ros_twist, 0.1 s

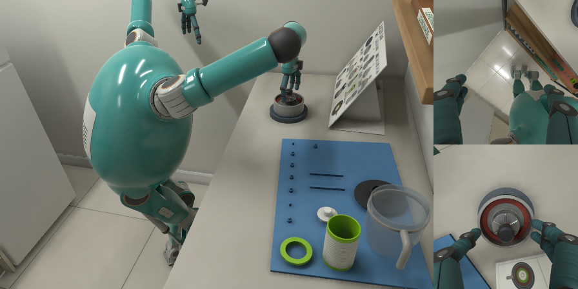R 533 -111 99, 0 0 -100, 82 57 0, 85, tips 0 -51 146, 12 51 147, -12 51 147. L 287 236 278, 0 0 -100, 0 -100 0, 126, tips 0 75 145, 12 -74 147, -12 -74 147. Base. Camera -142 -1112 767, 27 75 -60, 91 -40 -9

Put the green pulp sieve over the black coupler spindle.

right_twist: {linear: {x: -0.066, y: -0.161, z: 0.108}, angular: {x: 0.00, y: 0.00, z: 0.00}}
right_gripper: {position: 0.076}
right_thumb: {thumb_x: 0.000, thumb_y: 0.074, thumb_z: 0.000}
right_index: {index_x: 0.000, index_y: -0.033, index_z: 0.000}
right_middle: {middle_x: 0.000, middle_y: -0.044, middle_z: 0.000}
left_twist: {linear: {x: 0.000, y: 0.000, z: 0.000}, angular: {x: 0.00, y: 0.00, z: 0.00}}
left_gripper: {position: 0.126}
left_thumb: {thumb_x: 0.000, thumb_y: 0.000, thumb_z: 0.000}
left_index: {index_x: 0.000, index_y: 0.000, index_z: 0.000}
left_middle: {middle_x: 0.000, middle_y: 0.000, middle_z: 0.000}
cmd_vel: {linear: {x: 0.000, y: 0.000}, angular: {z: 0.00}}
